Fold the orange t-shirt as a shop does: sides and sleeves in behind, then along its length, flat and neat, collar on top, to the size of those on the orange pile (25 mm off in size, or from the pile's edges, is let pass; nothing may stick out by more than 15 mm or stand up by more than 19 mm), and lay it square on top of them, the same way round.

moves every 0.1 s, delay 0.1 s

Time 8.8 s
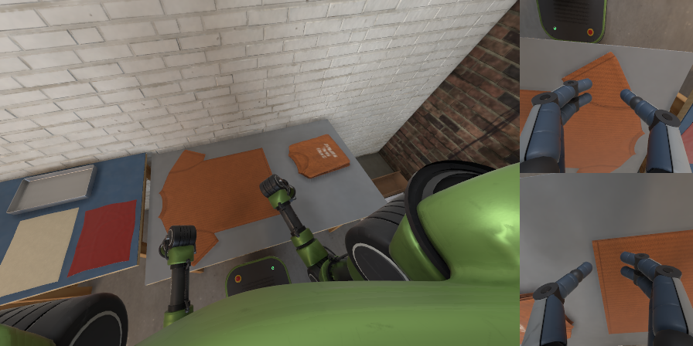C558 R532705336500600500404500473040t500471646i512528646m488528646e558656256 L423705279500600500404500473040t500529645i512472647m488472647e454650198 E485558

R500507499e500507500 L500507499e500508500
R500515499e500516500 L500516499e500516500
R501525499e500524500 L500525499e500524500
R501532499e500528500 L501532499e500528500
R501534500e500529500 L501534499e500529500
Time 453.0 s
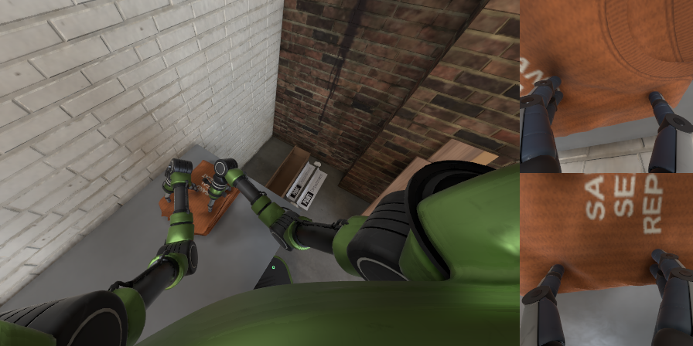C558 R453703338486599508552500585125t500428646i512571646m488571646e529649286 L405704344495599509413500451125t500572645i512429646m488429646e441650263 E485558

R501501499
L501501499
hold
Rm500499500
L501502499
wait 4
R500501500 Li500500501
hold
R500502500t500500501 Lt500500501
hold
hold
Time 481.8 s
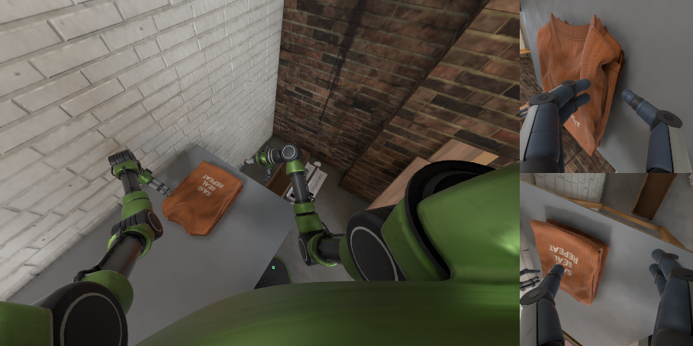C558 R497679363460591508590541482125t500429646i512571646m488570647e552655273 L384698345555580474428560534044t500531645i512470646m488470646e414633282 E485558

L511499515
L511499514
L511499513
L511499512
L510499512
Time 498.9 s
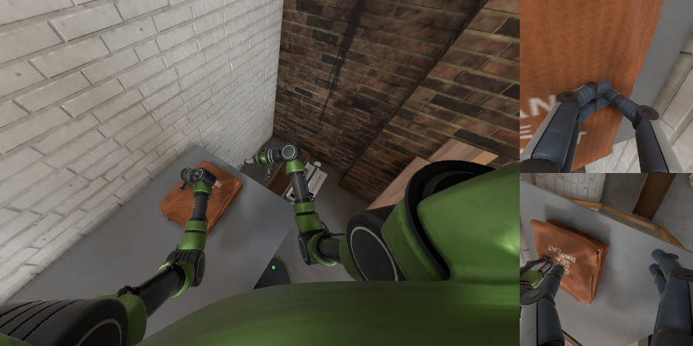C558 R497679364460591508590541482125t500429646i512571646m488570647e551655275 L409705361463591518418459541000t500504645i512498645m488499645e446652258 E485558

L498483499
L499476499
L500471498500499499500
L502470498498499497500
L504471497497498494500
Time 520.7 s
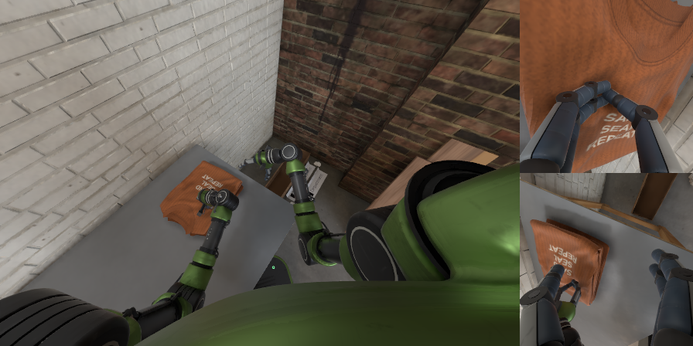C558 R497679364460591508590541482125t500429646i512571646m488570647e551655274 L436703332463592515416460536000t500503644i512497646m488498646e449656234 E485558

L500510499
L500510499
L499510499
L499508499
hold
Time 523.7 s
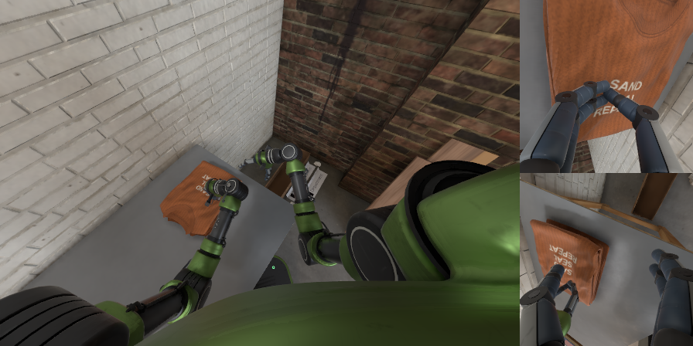C558 R497679364460591508590541482125t500429646i512571646m488570647e551655274 L446693339463591516416459537000t500504645i512496646m488497646e452655243 E485558

L502521499t500499500m500501500
L503521498m500501499
L504516496
L505512496m500500499
Lt500496499i500502499m500503499
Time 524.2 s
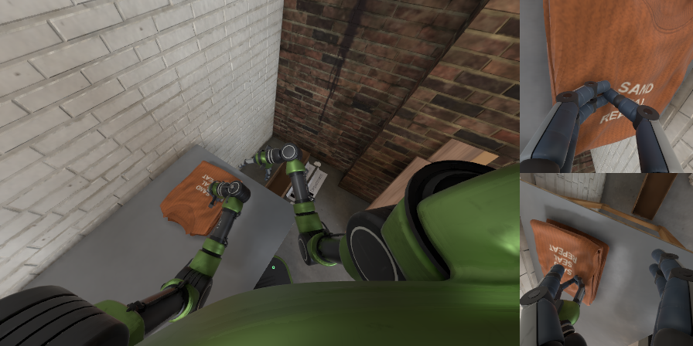C558 R497679364460591508590541482125t500429646i512571646m488570647e551655274 L448700339463591516416459537000t500504645i512497646m488497646e453655243 E485558

Lt500493497i500505498m500505498
Lt500492496i500506497m500507497
Lm500507497
Lt500493497
Lm500506498
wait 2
L500501499
L500504499
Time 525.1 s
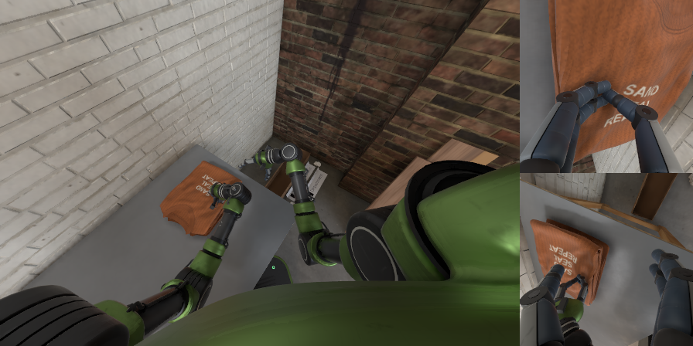C558 R497679364460591508590541482125t500429646i512571646m488570647e551655274 L449702339463591516416460537000t500503645i512498646m488498646e453655243 E485558

L500507499
L500508499
L500509499
L500509499
L500510499
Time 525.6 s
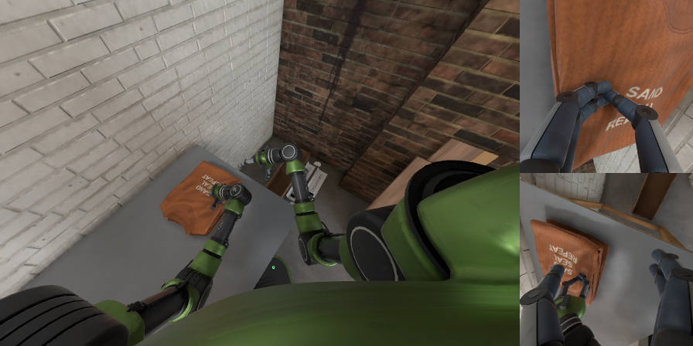C558 R497679364460591508590541482125t500429646i512571646m488570647e551655274 L449704339463591516416459537000t500503645i512498645m488499646e453655243 E485558

L499510499
hold
hold
hold
hold
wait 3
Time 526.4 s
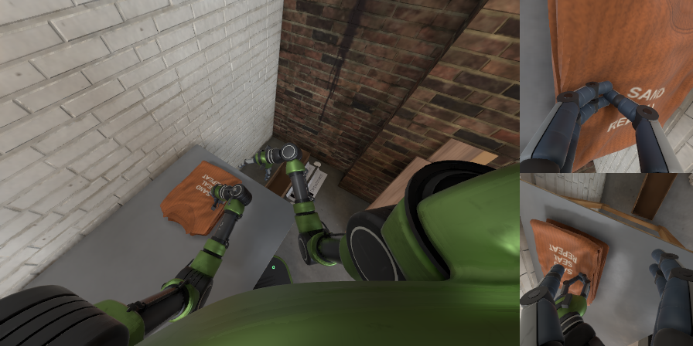C558 R495680364460591508589541481125t500429646i512571646m488570647e548656274 L446706340463591517417459537000t500504645i512500644m488500645e450656245 E485558

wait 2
L499500500
L498499500
L498493500
L498486499
L499478499
L499472499
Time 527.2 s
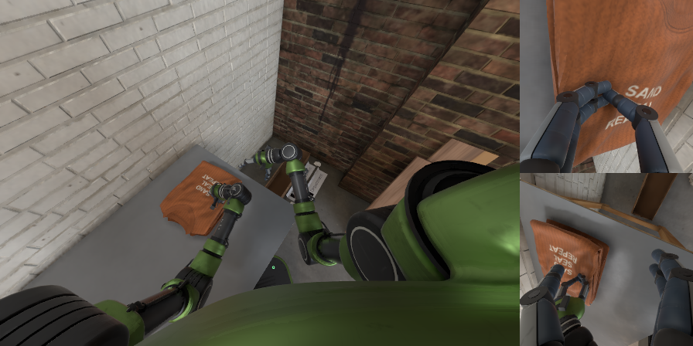C558 R497679364460591508590541482125t500429646i512571646m488570647e551655274 L449703339463591516416460537000t500503645i512498646m488498646e453655243 E485558

L499470499499500498500
L497470500498500495500
L494472502496500492500
L490473505495500490500
L486474507495500489500t500499500i500500501m500499500
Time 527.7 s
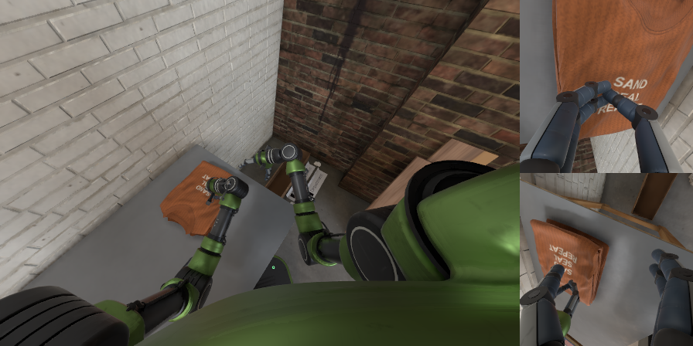C558 R497679364460591508590541482125t500429646i512571646m488570647e551655274 L448692340468594514414465538000t500503645i512498646m488498646e453655244 E485558

L482475509495500489500t500499500i500500501
L477476511495499488500t500501500i500499500m500499500
L474478513495499488500t500501500m500499500
L473481514495500489500
L474483514496500490500
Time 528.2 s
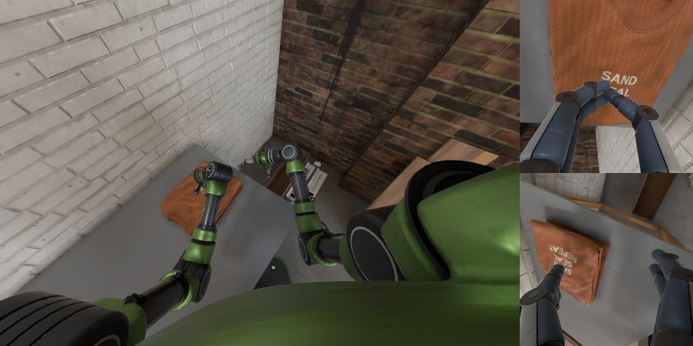C558 R497679364460591508590541482125t500429646i512571646m488570647e551655274 L440683344483598507410482539000t500504645i512496646m488497646e452654250 E485558

L478487511497500492500m500500499
L483490508498500494500
L489494505t500500499i500501500
Lt500499499m500501500
hold
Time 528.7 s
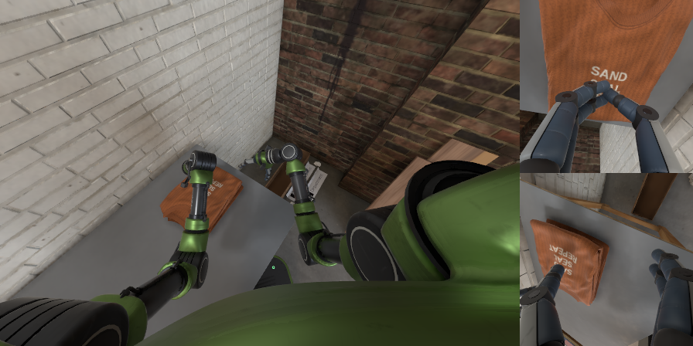C558 R497679364460591508590541482125t500429646i512571646m488570647e551655273 L433678348493600503408492539000t500504644i512496646m488496646e449652257 E485558

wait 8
L500500498
L498499496
L495499492
L491499487t500500499m500500499
L488499482m500500499
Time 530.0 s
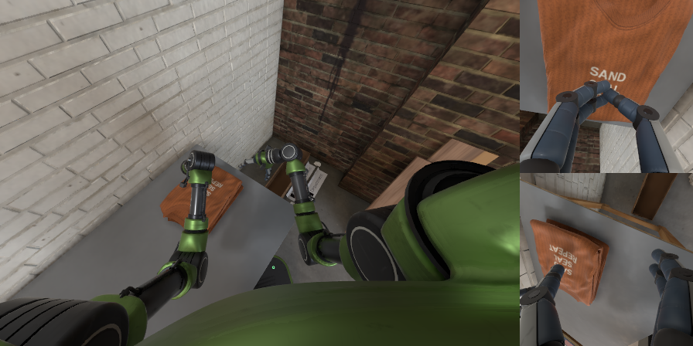C558 R497679364460591508590541482125t500429646i512571646m488570647e551655273 L432678347493600503408492540000t500504644i512497646m488497646e449652257 E485558

L484499478
L482498475500500501500t500499500
L481499474m500500501
L483498476
L486499480
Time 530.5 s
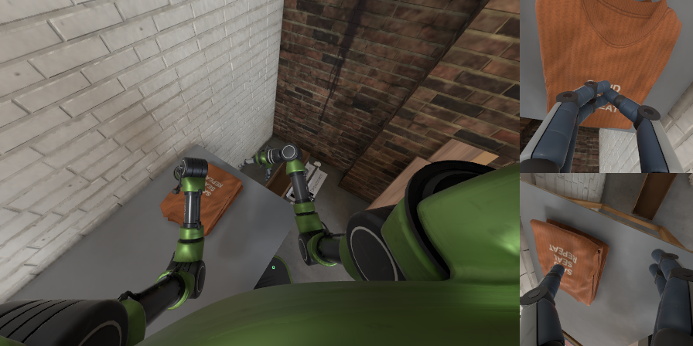C558 R497679364460591508590541482125t500429646i512571646m488570647e551655274 L427678339492600503409492540000t500504644i512497646m488497645e448654250 E485558

L490499485
L494499490
hold
Li500499500
Lt500500499
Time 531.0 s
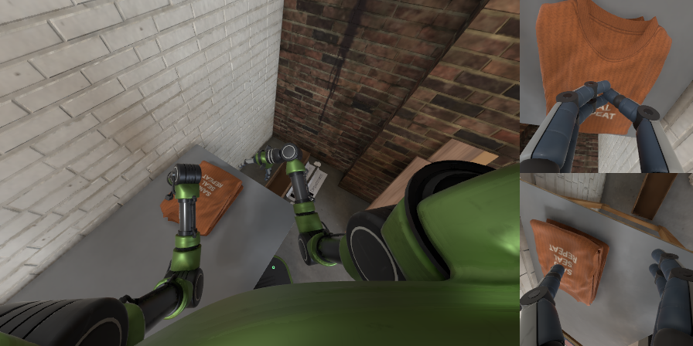C558 R497679364460591508590541482125t500429646i512571646m488570647e551655274 L423678334492600503409491540000t500504644i512497646m488497646e447655245 E485558

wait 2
L497500496
L495500493
L490500488
L487499484501499500500
L483499479
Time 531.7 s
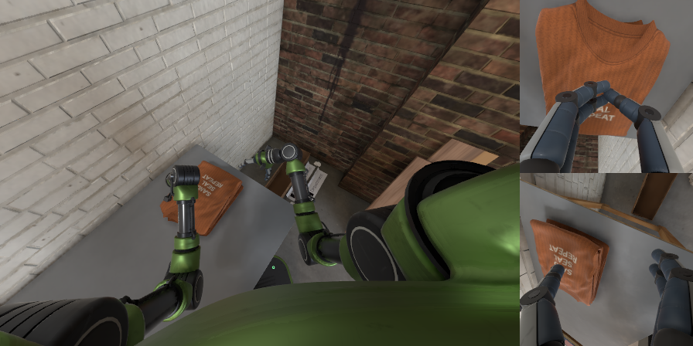C558 R497679364460591508590541482125t500429646i512571646m488570647e551655274 L421678332492600503409491540000t500505644i512497646m488497646e447655243 E485558

L480500475
L480500475
L481500477i500500499
L485499481i500500499
L489499485i500501500
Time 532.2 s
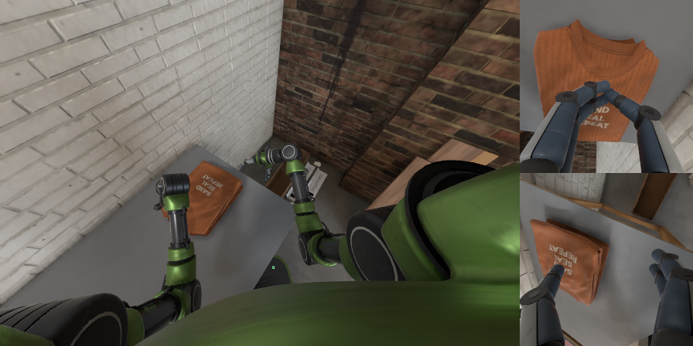C558 R497679364460591508590541482125t500429646i512571646m488570647e551655274 L414678324492600504408491539000t500505644i512497646m488497646e447656236 E485558

Li500500501
L497500495
L499500497
Lt500499500
hold
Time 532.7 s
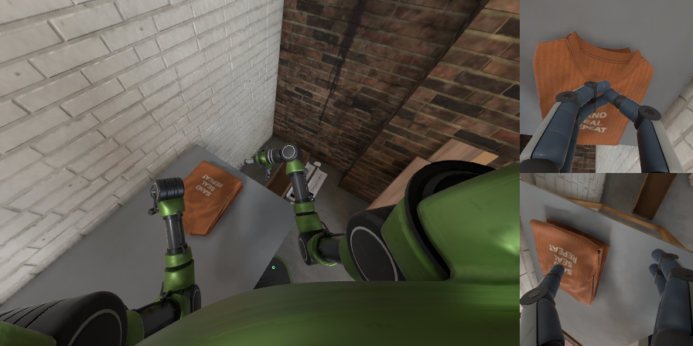C558 R497679364460591508590541482125t500429646i512571646m488570647e551655274 L411678320492600504408491539000t500505644i512497646m488497646e447656233 E485558

hold
L499499504
L497499510501500501500
L494500518501500502500
L492501524501500503500
L490501531502500504500
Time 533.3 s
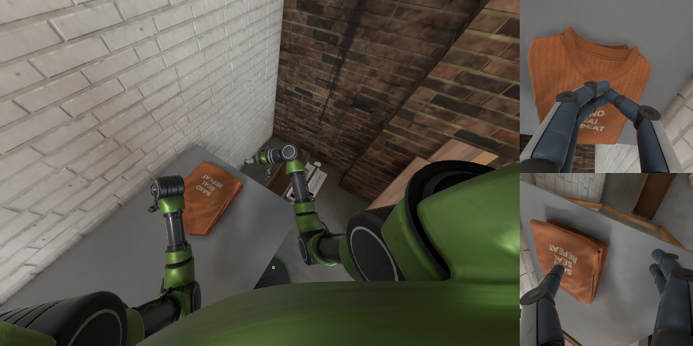C558 R497679364460591508590541482125t500429646i512571646m488570647e551655274 L410678324491599504408490539000t500505644i512497646m488497646e447656235 E485558

L489501535502500505500
L489502536503500505500
L489503536503500505500
L490504534503500505500
L490504533502501505500
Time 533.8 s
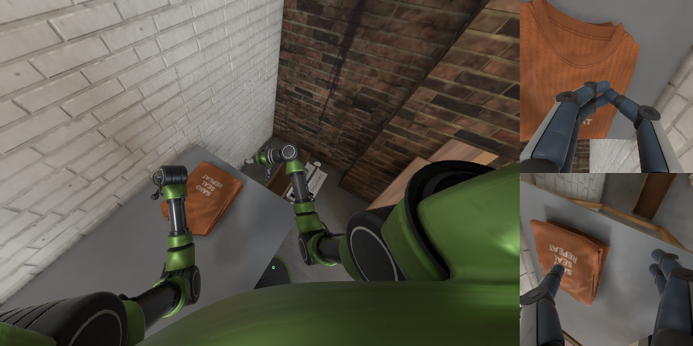C558 R497679364460591508590541482125t500429646i512571646m488570647e551655274 L406679337485599506409483538000t500505644i512497646m488497646e445655245 E485558

L491505531502500506500
L491506529503500506500
L492507526503500505500
L492507525503500505500m500499500
L493508522503500505500
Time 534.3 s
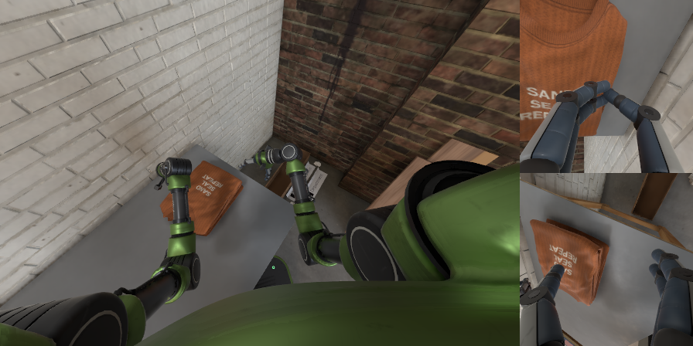C558 R497679364460591508590541482125t500429646i512571646m488570647e551655273 L402682349478597509411476538000t500505644i512497646m488497646e444653254 E485558

L494509520503500505500
L494510518503501505500
L495510516502501505500
L496510514502500505500
L497511512502500505500
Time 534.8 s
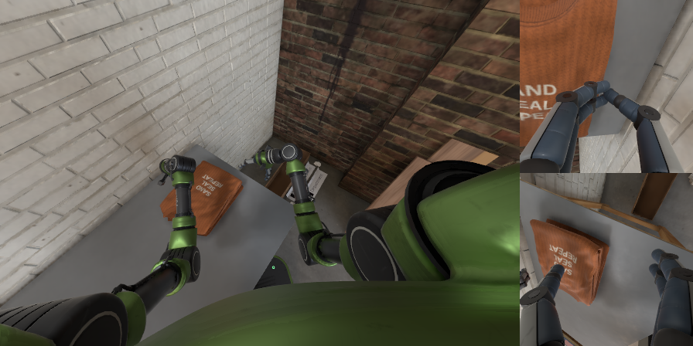C558 R497679364460591508590541482125t500429646i512571646m488570647e551655273 L399685357471595512413469537000t500505644i512497646m488496646e443652259 E485558

L498512509503500506500
L498513508503501506500
L499513505503500505500
L499514503502500504500
L500517501502500503500
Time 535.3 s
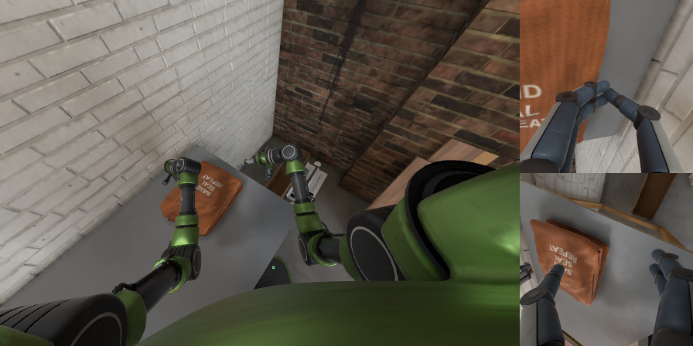C558 R497679364460591508590541482125t500429646i512571646m488570647e551655273 L398691361465592515415462536000t500505644i512497646m488496646e444651261 E485558

L500521500
L500522499
L499522499
L499517499
L499513500
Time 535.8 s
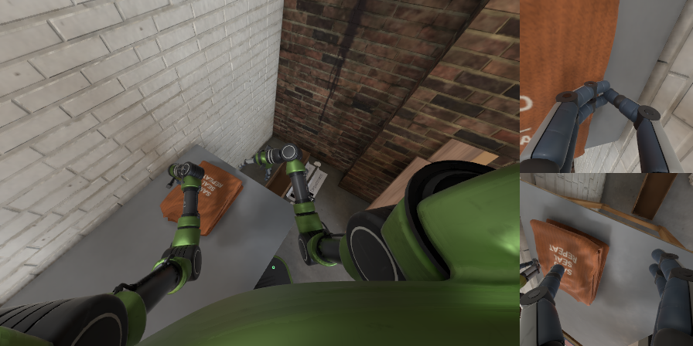C558 R497679364460591508590541482125t500429646i512571646m488570647e551655273 L398699362463591516416459536000t500505644i512497646m488496646e444651260 E485558

Lt500497499i500502499m500503499
Lt500494498i500505498m500506498
L500501499t500492497i500506497
Lm500506498
Li500505498
hold
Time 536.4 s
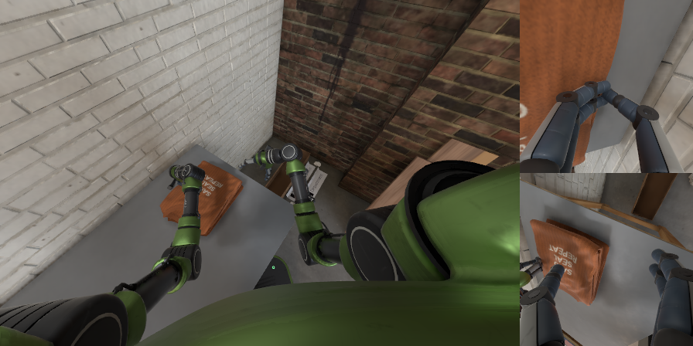C558 R497679364460591508590541482125t500429646i512571646m488570647e551655273 L397701362463591516416459536000t500503644i512497646m488498646e444651261 E485558

hold
Lt500493497m500506497
L500501499i500506497
L500504499
L500507499
L500508499i500506498
L500509499
L500509499
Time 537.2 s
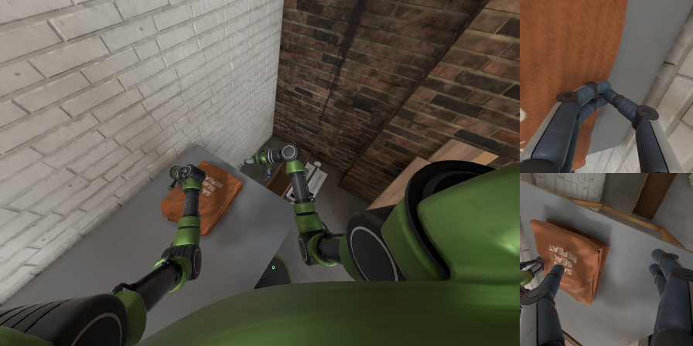C558 R497679364460591508590541482125t500429646i512571646m488570647e551655273 L397703362463591516416459536000t500503644i512498646m488498646e444651261 E485558

L500509499
L500510499
L500510499m500506498
Li500504498
Lt500492497
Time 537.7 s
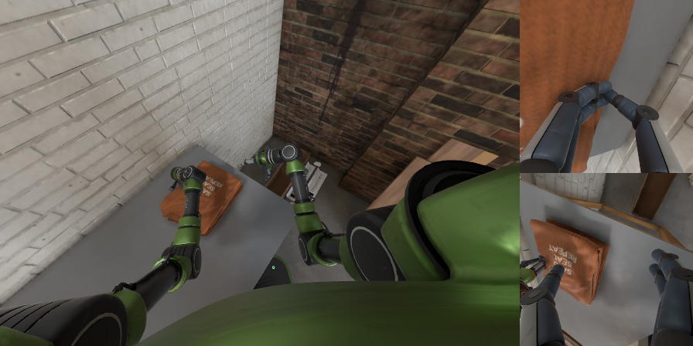C558 R497679364460591508590541482125t500429646i512571646m488570647e551655274 L397706362463591517416459536000t500504644i512499645m488499645e443651262 E485558

hold
hold
hold
L499508498
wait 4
L499501499
L499500498
L499494498
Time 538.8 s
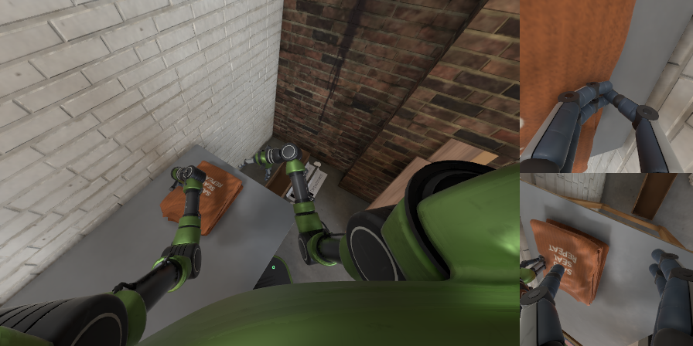C558 R497679364460591508590541482125t500429646i512571646m488570647e551655275 L397705363463591517416459536000t500504645i512500645m488500646e443651262 E485558

L499486497
L498478495
L498472494
L497472493
L497475492
